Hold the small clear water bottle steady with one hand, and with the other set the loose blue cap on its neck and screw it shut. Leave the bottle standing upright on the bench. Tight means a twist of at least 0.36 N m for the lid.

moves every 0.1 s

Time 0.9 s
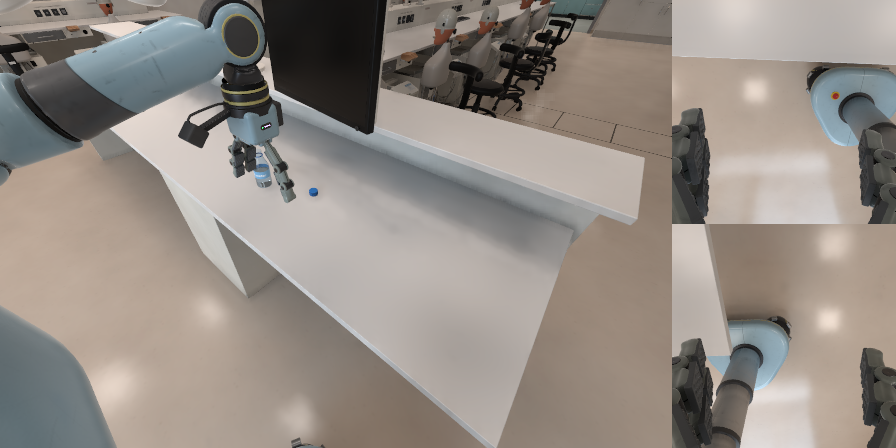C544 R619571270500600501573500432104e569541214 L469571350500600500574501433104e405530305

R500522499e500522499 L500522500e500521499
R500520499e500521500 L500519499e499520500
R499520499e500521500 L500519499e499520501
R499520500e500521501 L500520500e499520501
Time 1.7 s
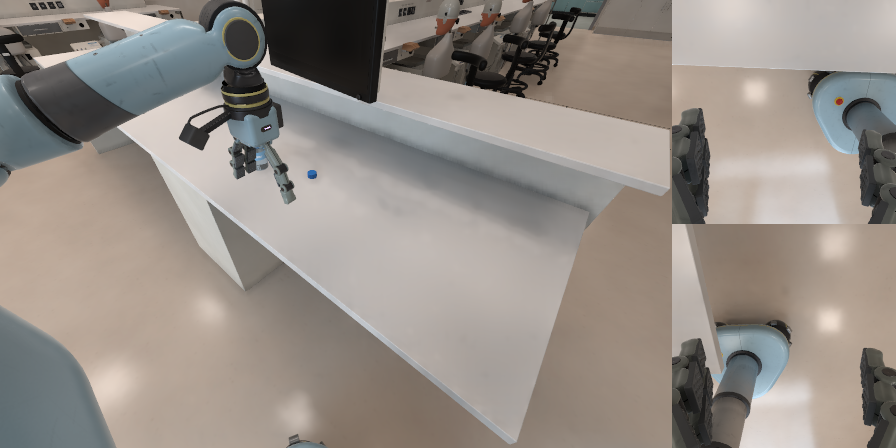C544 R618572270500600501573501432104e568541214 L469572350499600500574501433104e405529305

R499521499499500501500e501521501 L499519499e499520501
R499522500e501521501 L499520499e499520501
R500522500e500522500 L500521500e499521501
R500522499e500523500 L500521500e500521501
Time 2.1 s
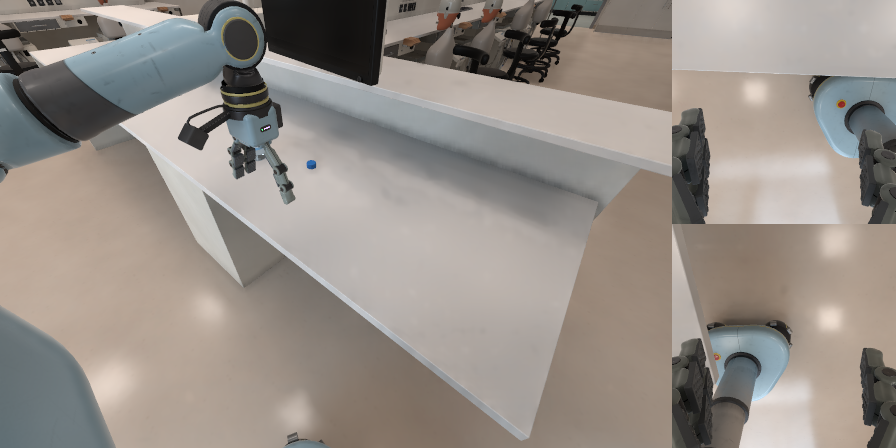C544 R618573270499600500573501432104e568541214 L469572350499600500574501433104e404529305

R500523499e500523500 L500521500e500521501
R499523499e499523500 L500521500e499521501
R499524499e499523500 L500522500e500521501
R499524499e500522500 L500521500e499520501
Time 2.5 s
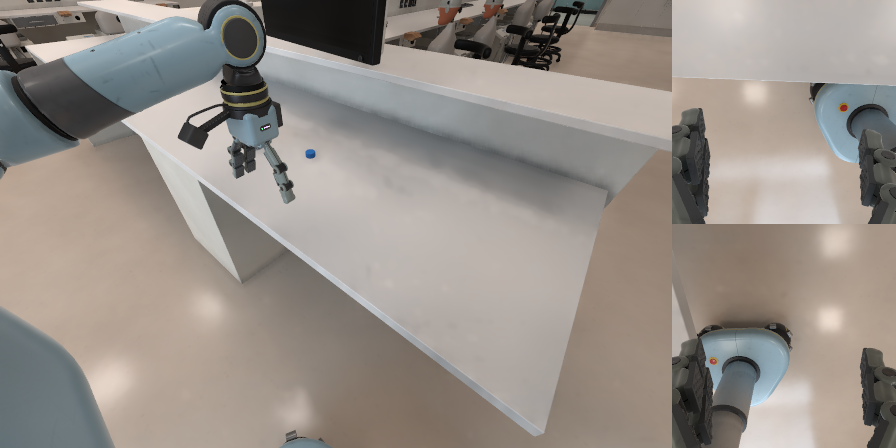C544 R618573269499600500573501432104e568541214 L469571350499600501574501433104e404528305

R499524499499500501500e500521500 L500521499e499520501
R499524499e500522501 L500521499e499520501
R500523499e500523500 L500521499e499520502
R499524499e500523500 L499520500e498519502
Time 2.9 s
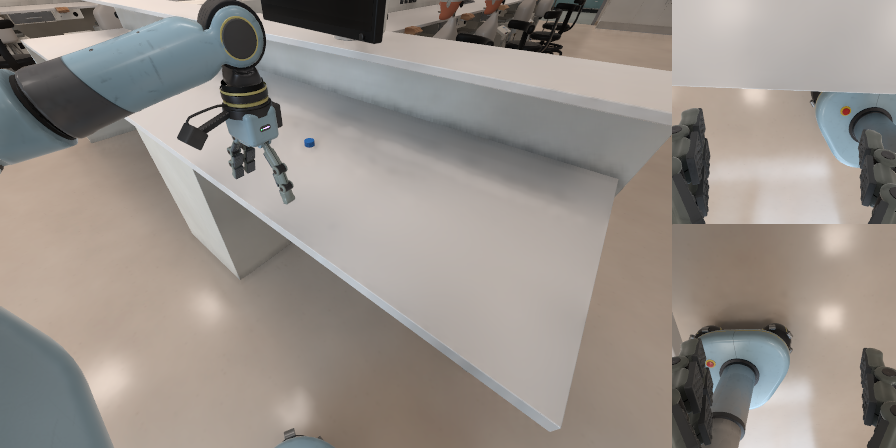C544 R617575269498600499573501432104e568541214 L469571349499600501574501433104e404528305

R499522499e500522500 L500518500e498518503
R499518499499500501500e501521502 L500515500e497516504
R500512499e502516502 L500510500e498511504
R500506500e501508501 L500505500
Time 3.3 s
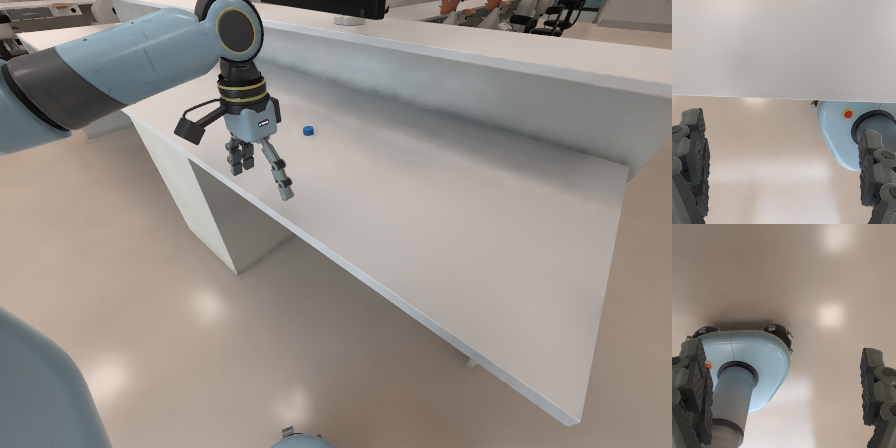C544 R617574268497600498573501432104e568542214 L468570349499600501574501433104e402526307

hold
hold
hold
hold
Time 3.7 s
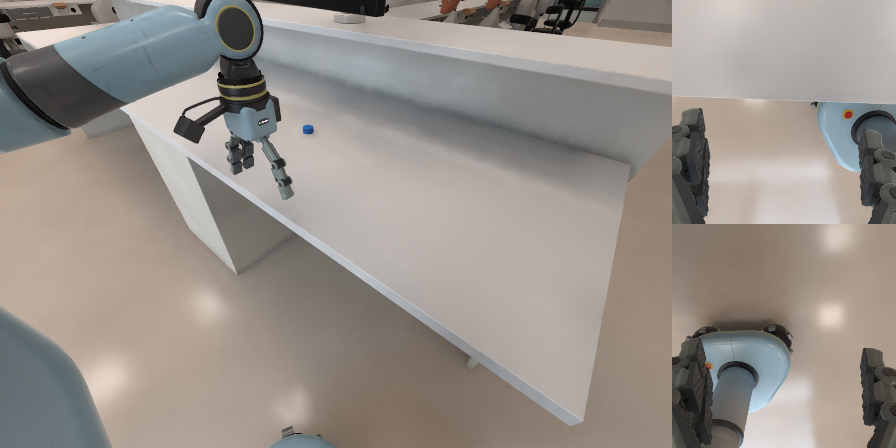C544 R617574268497600498573501432104e568541214 L468569349499600501574501433104e402525307

L497497509502498499460
L493494520503495499460
L489491531505492498460
L487488539507490498462
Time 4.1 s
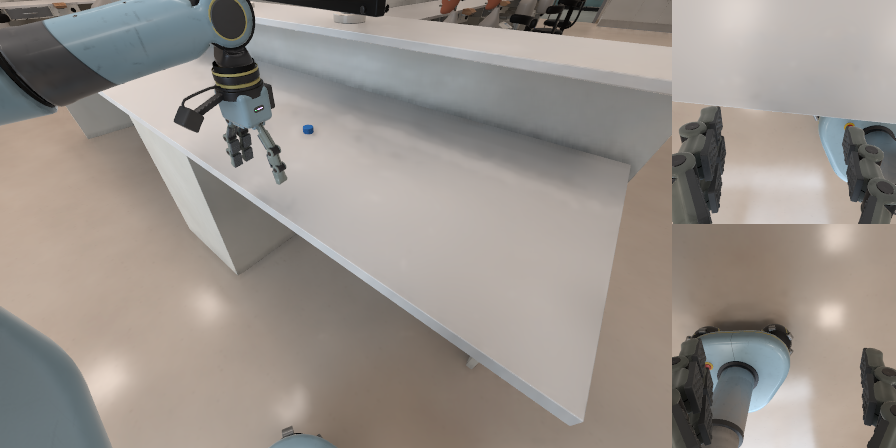C544 R617574268497600498573501432104e568541214 L465566359501600506579503439080e400520310

L485486546508489497500
L483485549508488497500
L483484551509487497500
L483484551510487497500
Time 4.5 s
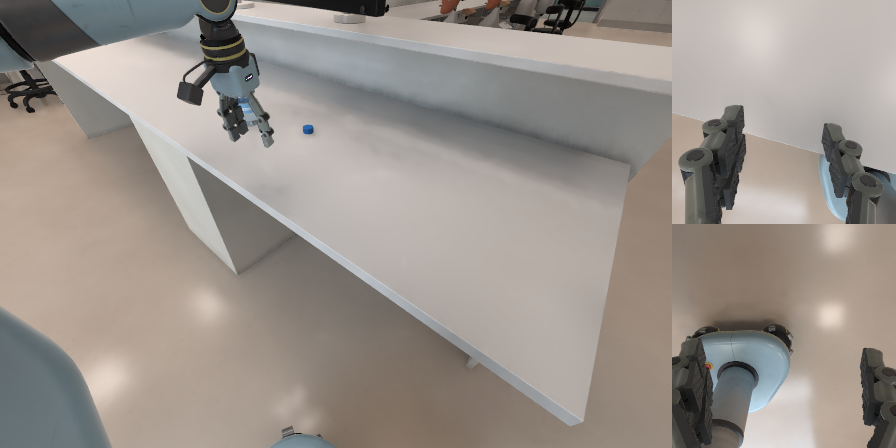C544 R617574268497600498573501432104e568541214 L459560380504598518589505455060e397509317

L483484551510488497500
L483484551509488497500
L483484552509487497500
L483484551510487497500
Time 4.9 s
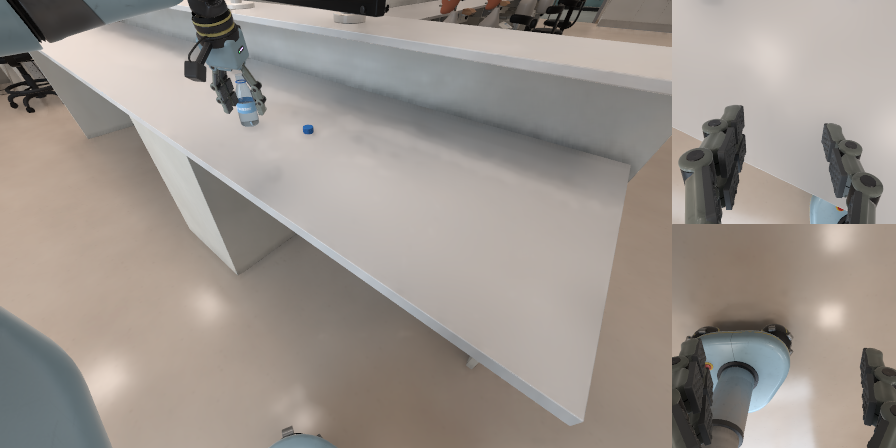C544 R617574268497600498573501432104e568541214 L451553401504595530596505472060e400507321

L484484551510487497500
L483484551510487498500
L484484551510487498500
L484484550510488498500
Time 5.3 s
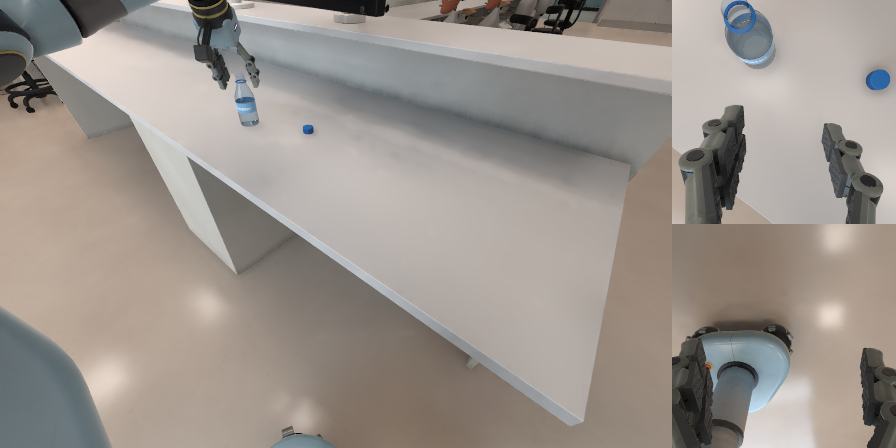C544 R617574268497600498573501432104e568541214 L444546423501590543600503491060e409509326

L486486545509489498500
L488488538507490498500
L492491528506493499500
L495493518504495500500
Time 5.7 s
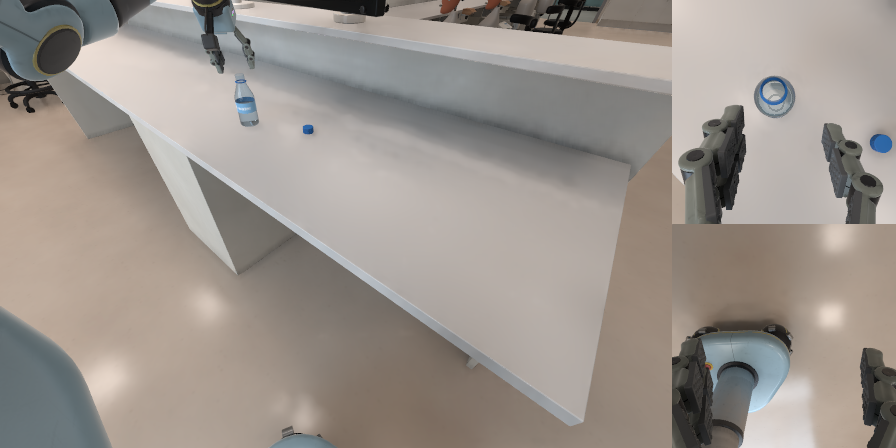C544 R617574268497600498573501432104e568541214 L440542436499587550600500503060e420507332

L497496509
hold
L501500500501500500500
hold
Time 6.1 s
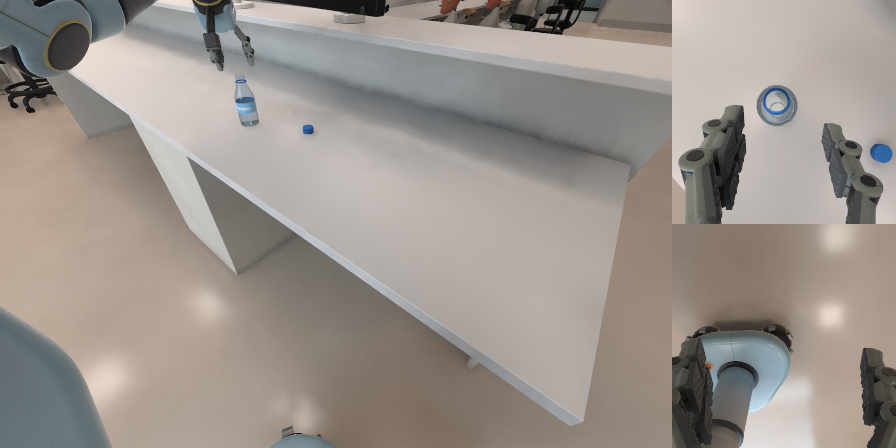C544 R617574268497600498573501432104e568541214 L439541439497586551600500505060e422507333

L500501501501500500492
L496507507
L494515513
L495521516
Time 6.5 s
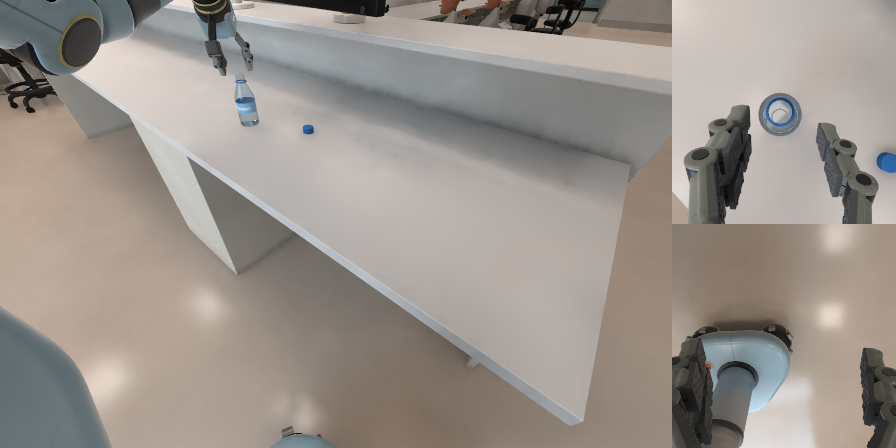C544 R617574268497600498573501432104e568541214 L437546442498586552600500505052e425507334

L497523515
R500500499 L499517510
L500509505
hold
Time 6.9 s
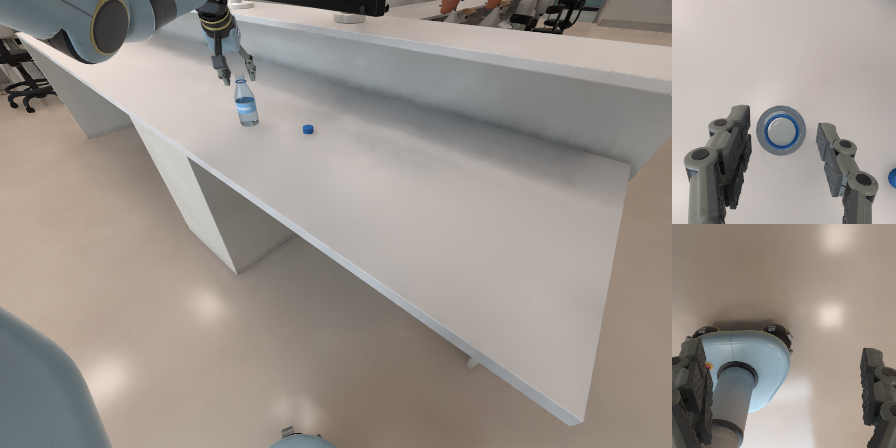C544 R617574268497600498573501432104e568541214 L437552446498586551600500505052e432505337

L500500500
hold
L500500500500500500462
hold
hold
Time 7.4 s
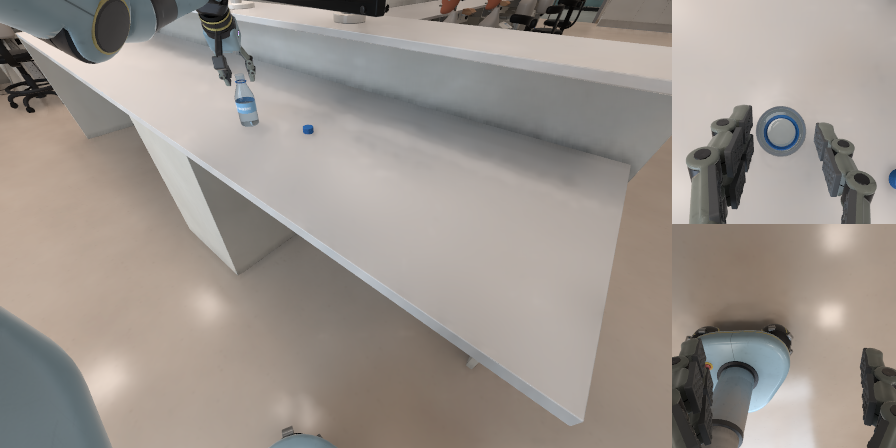C544 R617574268497600498573501432104e568541214 L437552446497586552600500505044e432505337

hold
hold
hold
hold
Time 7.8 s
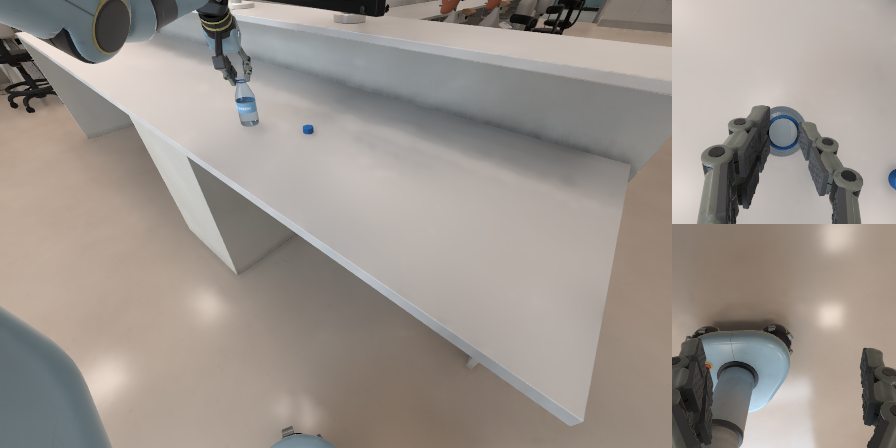C544 R617574268497600498573501432104e568541214 L437552446498586552600500505023e432505337

hold
hold
hold
L499499499
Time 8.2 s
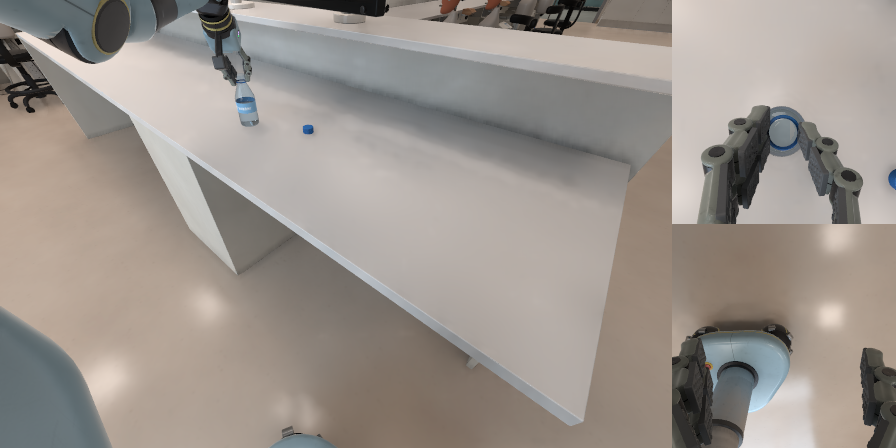C544 R617574268497600498573501432104e568541214 L437552446498586552600500505023e432505337

hold
hold
hold
R498500506504498499500 L501491499
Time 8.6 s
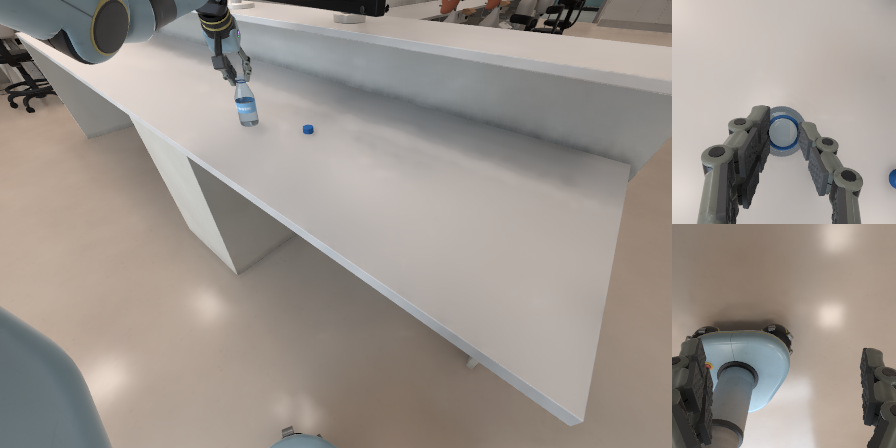C544 R617574268497600498573501432104e568541214 L437552446498586552600500505023e432505337

R495501512509495498500 L503484498500501500500
R492501518514493498500 L514480491500504500500
R491501523517491497500 L527481482500508500500
R490500528520490497500 L540487473500512500500
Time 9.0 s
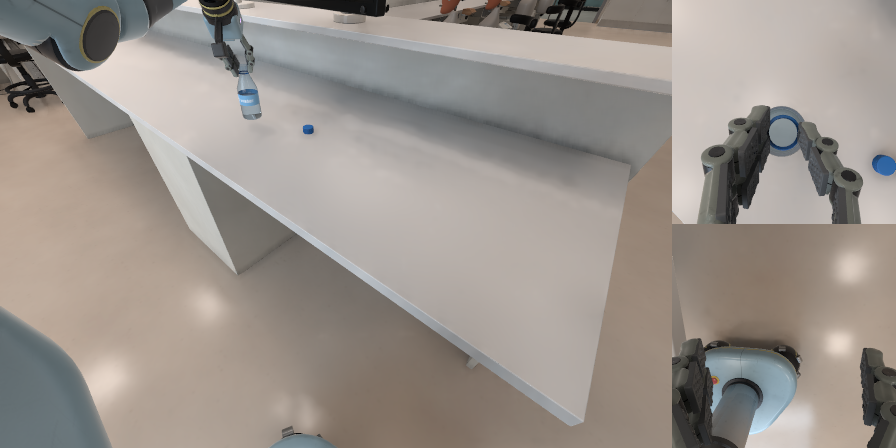C544 R614574276500599515580509440104e565544211 L443545443500586552600500499023e428507335

R489499530522489497500 L548493468500515500500
R488497530522488497500 L551496466500516499500
R488496530523488496500 L552495466499516499500
R488495531523488496500 L552495466499516499500
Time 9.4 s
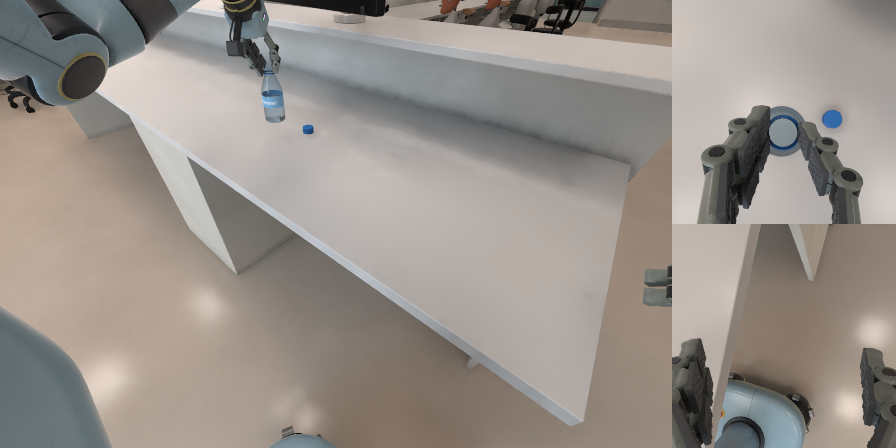C544 R610574287500591541588520457104e560547207 L460543431509585551598501481023e425514330

R488494530523488496500 L553495467499516499500
R488492530523488497500 L553496467500516499500
R487491530523489497500 L552495466500516500500
R487489530523489496500 L552495466500516500500
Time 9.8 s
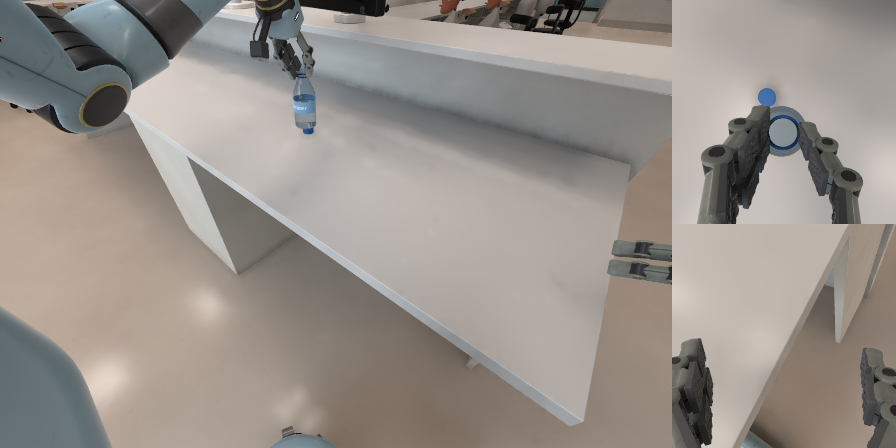C544 R604570302494571570595525483104e556549204 L484541415522586547590501457023e430521327

R487488529523488496500 L552495466499516499500
R487487529523488497500 L552495466500516499500
R487486529522488497500 L552494466500516499500
R487485529522488497500 L552494466500516500500
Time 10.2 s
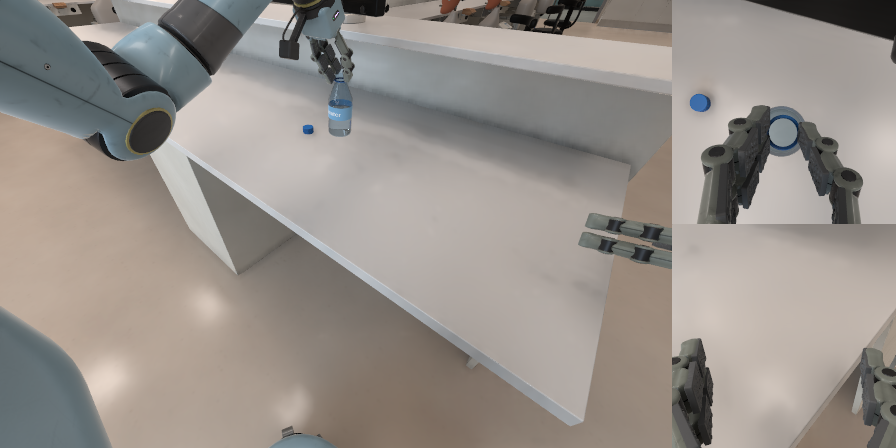C544 R599565314483546587597521507104e556549206 L506539401532586541578501438023e442527324

R487483529523488496500 L552495466500516500500
R487482528523488496500 L552495466500516500500
R487481527522489497500 L551494467500516499500
R488482524519490497500 L550494467499515499500
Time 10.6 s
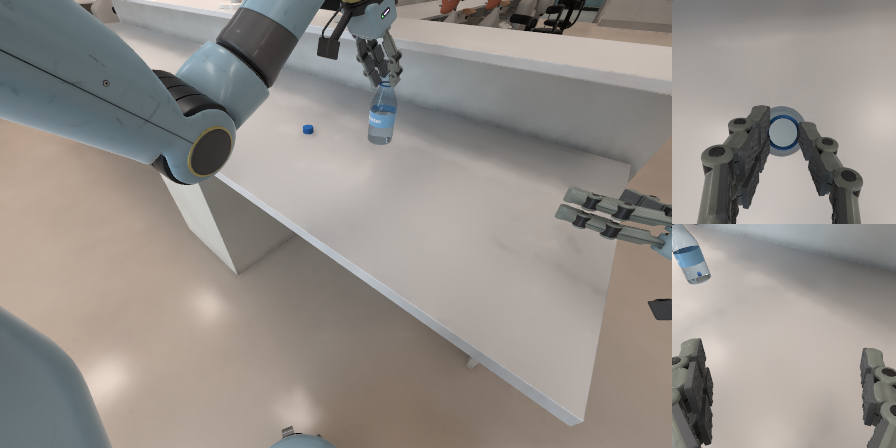C544 R594558326469517594595510529104e560545213 L527537387540586533562501422023e460532318

R490484520516491497500 L550495466499515499500
R493488514512493498500 L550495466500515500500
R495491509508496499500 L551494466500516499500
R497495504504498499500 L550494466500516499500
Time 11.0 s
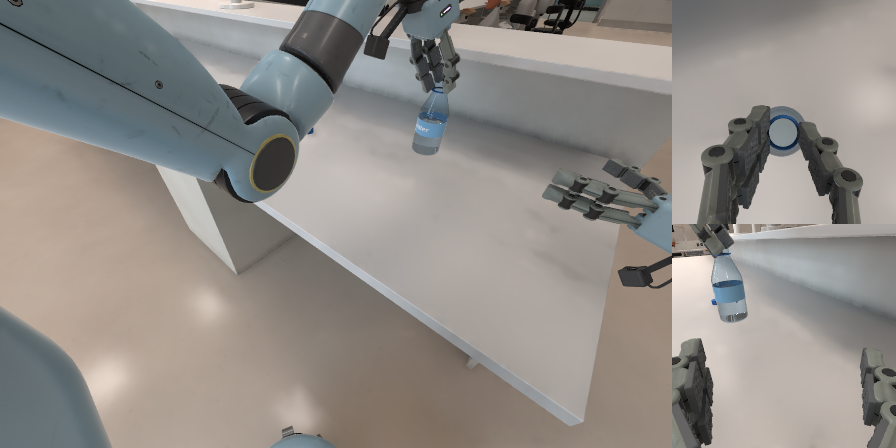C544 R591553333461502592592501539104e564540220 L546536375545586524546501411023e479531311

L549494466500515499500
L550494466500515500500
L549494466500515500500
L543495470500513499500
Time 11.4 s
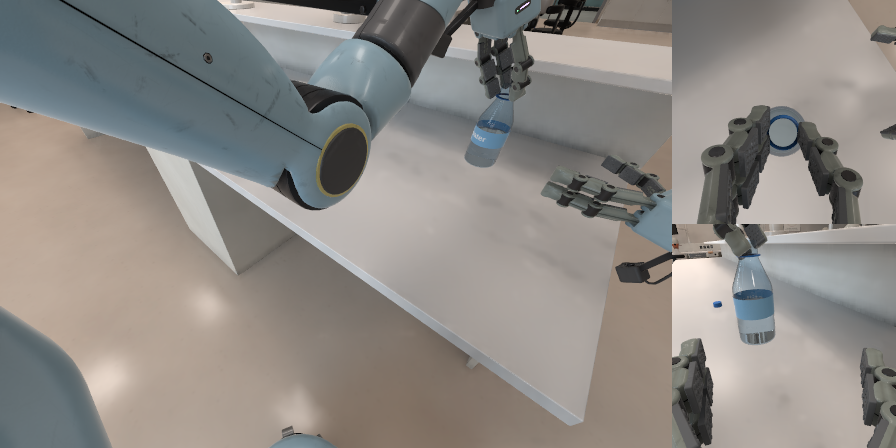C544 R590552333460500592592500540104e564540220 L570534359550586511522500402023e495527303

L536496475500511499500
L526496482500508499500
L517497488500506500500
L508498494
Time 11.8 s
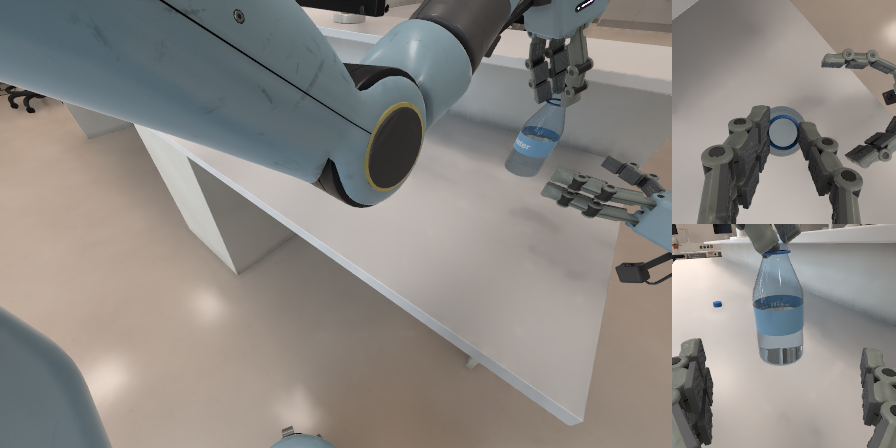C544 R590552333460500592592500540104e564540220 L582533350551586505509500400023e503522299

hold
hold
hold
R495499509500500500472
